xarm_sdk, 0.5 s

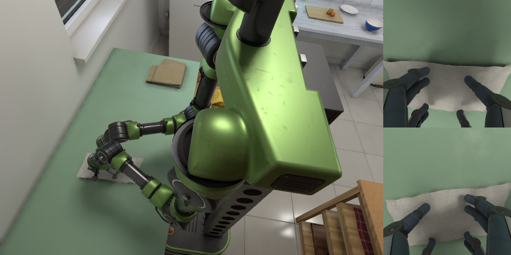R 480 -57 176, -2 0 -100, -100 -1 2, 65, tips 0 -41 145, 12 40 147, -12 40 146. L 482 35 176, -2 0 -100, 100 1 -2, 65, tips 0 42 145, 12 -41 146, -12 -41 147. Base. Camera 127 419 1190, 0 -58 -82, -99 -13 9
right.set_servo_cartesian([480.4, -57.3, 175.8, 179.0, -0.2, -89.5])
right.set_gripper_position(436)
right.move_thumb(0.0, -41.4, 145.2)
right.move_index(11.5, 40.4, 146.7)
right.move_middle(-11.5, 40.3, 146.4)
left.set_servo_cartesian([482.0, 34.8, 176.3, -178.7, 0.1, 90.3])
left.set_gripper_position(440)
left.move_thumb(0.0, 41.8, 145.4)
left.move_index(11.5, -40.6, 146.5)
left.move_middle(-11.5, -40.6, 146.8)
base.move(0.0, 0.0, 0.0)

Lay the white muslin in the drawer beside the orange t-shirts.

right.set_servo_cartesian([480.5, -59.0, 154.9, 178.8, -0.2, -88.0])
right.set_gripper_position(437)
right.move_thumb(0.0, -41.7, 145.2)
right.move_middle(-11.5, 40.7, 146.4)
left.set_servo_cartesian([478.0, 32.7, 155.4, -178.6, 0.1, 92.0])
left.set_gripper_position(444)
left.move_thumb(0.0, 42.1, 145.4)
left.move_middle(-11.5, -41.5, 146.8)
